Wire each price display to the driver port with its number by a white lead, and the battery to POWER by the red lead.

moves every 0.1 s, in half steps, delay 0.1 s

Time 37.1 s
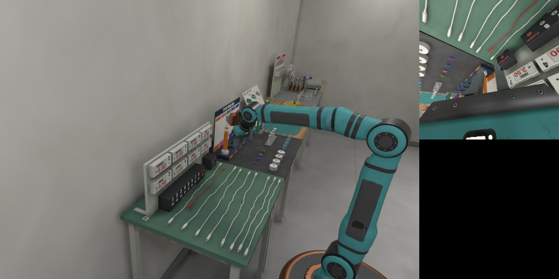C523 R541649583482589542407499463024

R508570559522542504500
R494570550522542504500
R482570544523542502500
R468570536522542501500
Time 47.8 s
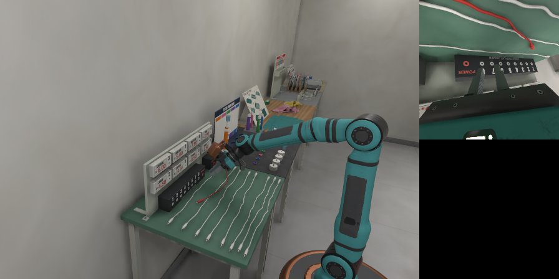C523 R504678554429569485521500402024

R459496379499454502500
R462498387499456502500
R467500396498458499500
R474508415498464499500
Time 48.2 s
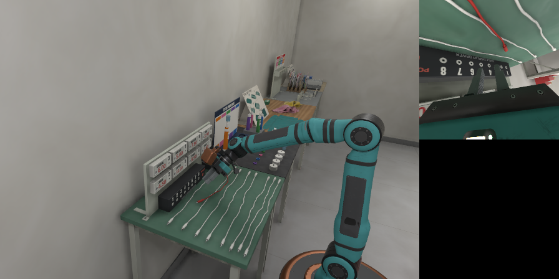C523 R497678534435568467546501411024

R479518435498468499500
R486528458497476501500
R493536477499484502500
R500532491
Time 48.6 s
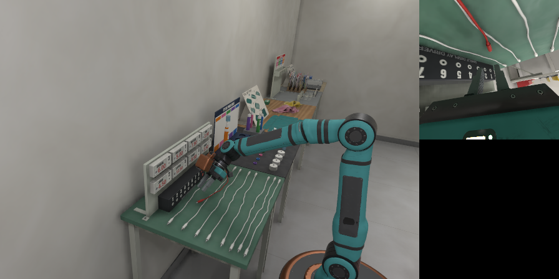C523 R494681523442568455561500421024

R501518498500496500500
R503506499
hold
hold
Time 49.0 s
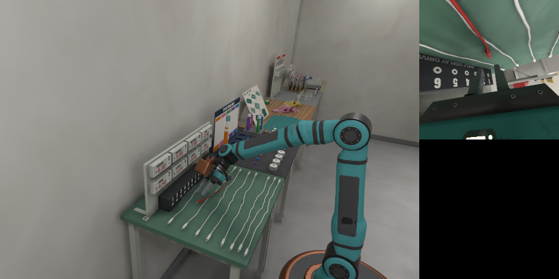C523 R494685523443568454563500422024

hold
R502510496500502500495
R504524495
R504532495500502500500
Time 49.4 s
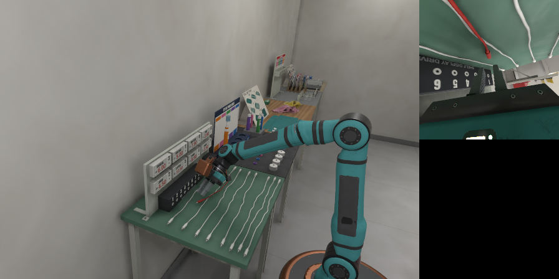C523 R494687523443568454563500422019

R504532495500502500500
R504526497
R502518496
R503510499
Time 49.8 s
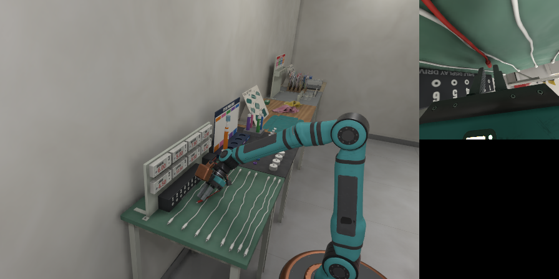C523 R494692522443568454562500421019

hold
R499500502
R496498503
R496498503
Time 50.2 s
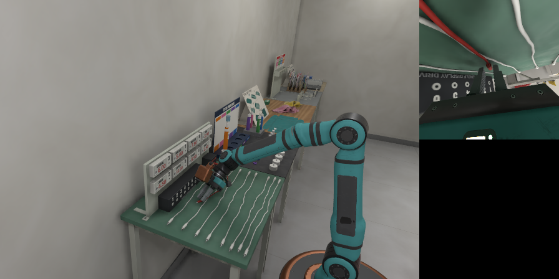C523 R494693523443568454562500421019

R499498502
R502502501
R503508499
R501508498
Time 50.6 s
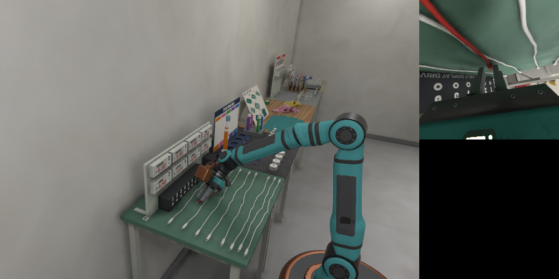C523 R494693523443568454562500422019

R501504498
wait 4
R501500498
hold
hold
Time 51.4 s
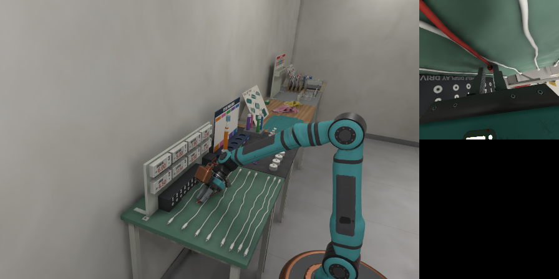C523 R494694523443568454562500422019

R501500498500500500481
hold
hold
hold
R506490496500504500500
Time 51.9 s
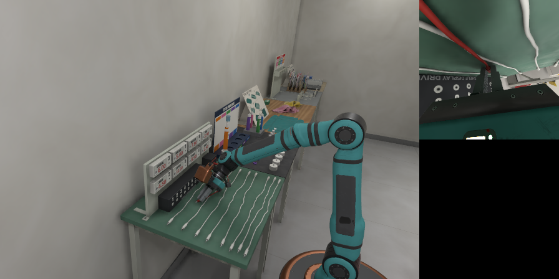C523 R493694523442568455562500421009

R511472494500510500500
R521450499500518500500
R528434506502526501500
R534436522502534501500
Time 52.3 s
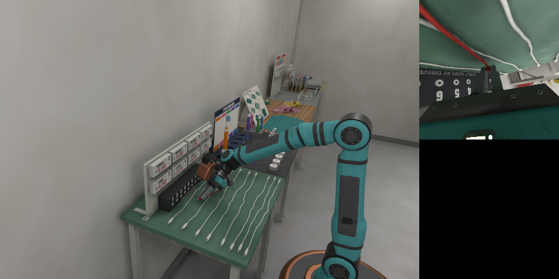C523 R496688523439568460555500416009

R537448539500540500500
R538466555500544500500
R539482569500546500500
R537492577502546501500
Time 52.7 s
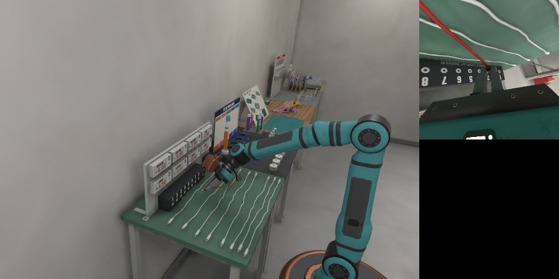C523 R502681532431568476532499405009

R539498582503546499500
R539502582501544498500
R539500582501544498500
R537500581502544501500
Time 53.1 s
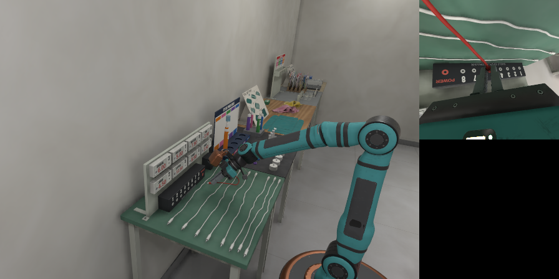C523 R509681546427568495506499400009

R535500580502546501500
R528502577502546501500
R517504572502544501500
R502510563501540498500
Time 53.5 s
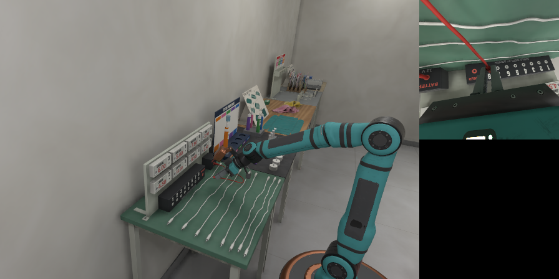C523 R514682558428568512483499401009

R483516550501538498500
R465518537501532498500
R453520529502524501500
R454518523502516501500
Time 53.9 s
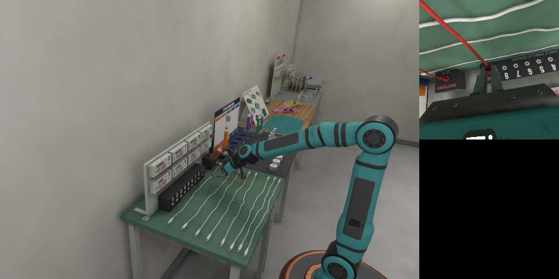C523 R509685567433569528461500408009

R460516519
R473510511
hold
R495500502
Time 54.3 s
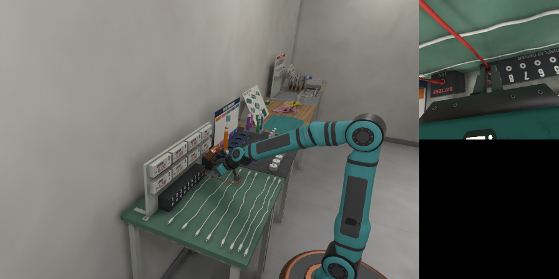C523 R504688570434568531457500410009

hold
hold
hold
R498498499502500505500
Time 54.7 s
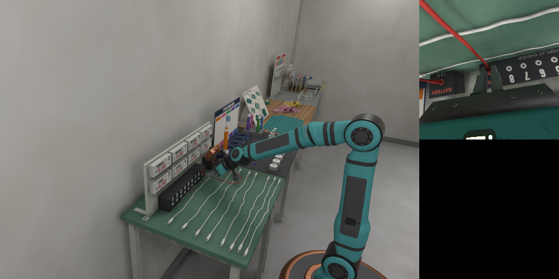C523 R503688570434568531457500409009

R493496501503502508500
R491498505
R491498505
R491498505
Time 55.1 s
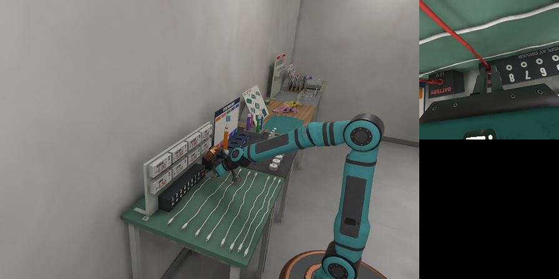C523 R502688571432566532457500410009

R489496506
R484496506
R481498509
R477498511502500501500
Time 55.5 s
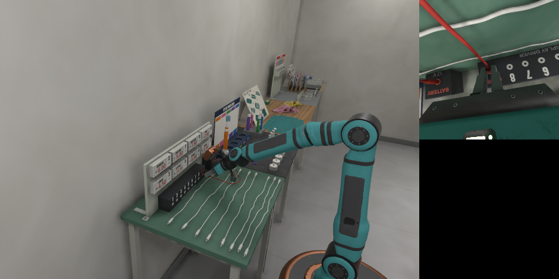C523 R500688572432566532457500410009

R474498512
R478496510
R481496509
R489496504
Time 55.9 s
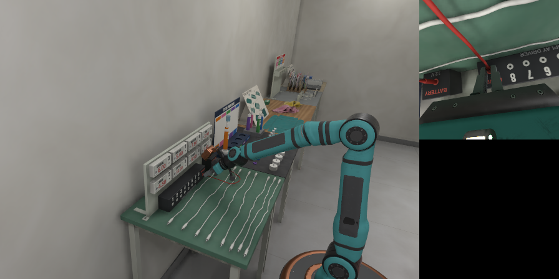C523 R499688572433567531457500410009

R500496500
R501496498
hold
hold
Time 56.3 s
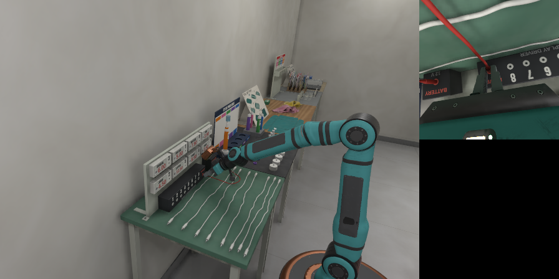C523 R499688572432566532457500410009

R500496500
hold
hold
R500496500502500501515
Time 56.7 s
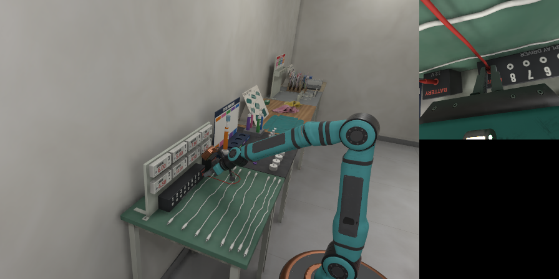C523 R499688572432566532457500410009

hold
hold
hold
R504494497
R517480492498504499500
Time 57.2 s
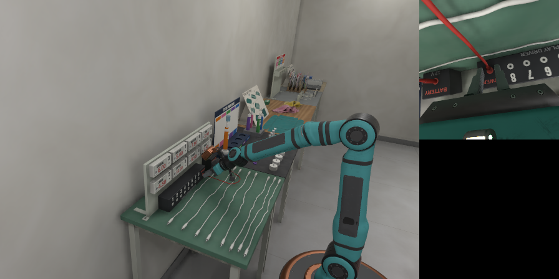C523 R499688572432565533457500410024

R532466488495508496500
R553454490494516493500
R566454496495522491500
R578456503494528489500
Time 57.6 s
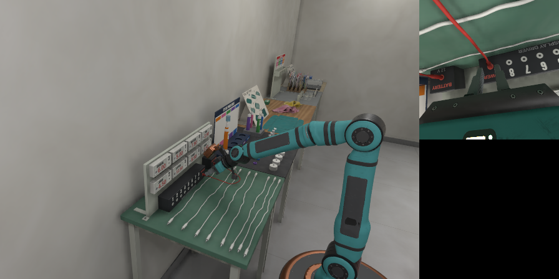C523 R505683571435568535452499412024

R593462514493534488500
R604466524491540487500
R612470530491544487500
R613474533490546489500
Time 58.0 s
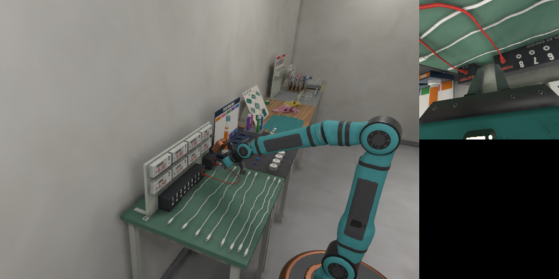C523 R520677573448574543435499424024

R615474534492548489500
R615476534493548492500
R617474533494548495500
R619474533495548496500
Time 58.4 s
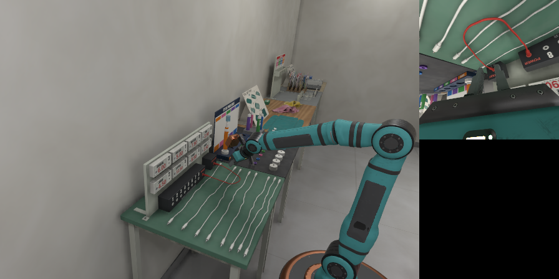C523 R540673579465579551417499444024

R619474533499548497500
R615478534501548498500
R604482533503550499500
R584490533504550500500
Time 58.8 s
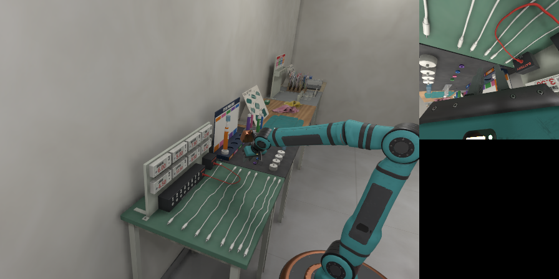C523 R557669584479580557406499466024

R555498534509548500500
R521510536513546500500
R485524537516546499500
R455536539516544499500
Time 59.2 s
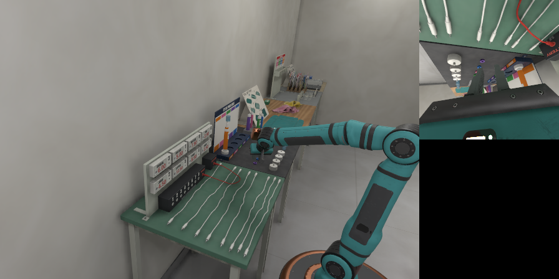C523 R568669591498576565400500498024

R434542538519544498500
R425544538520542496500
R424544535520540496500
R430540531518536495500
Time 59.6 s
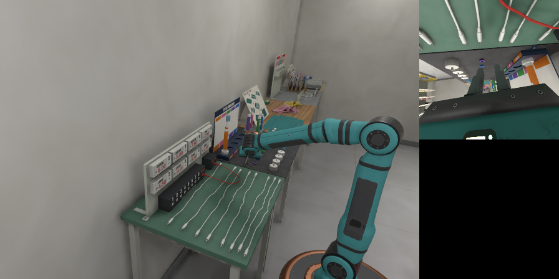C523 R557676598517569570403500524024

R436536528515530496500
R445530523513524495500
R453526520511518496500
R465520514505512498500
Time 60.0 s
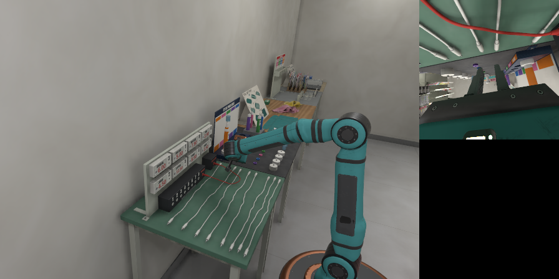C523 R546683603532562572409500541024

R478510510503506499500
hold
hold
hold
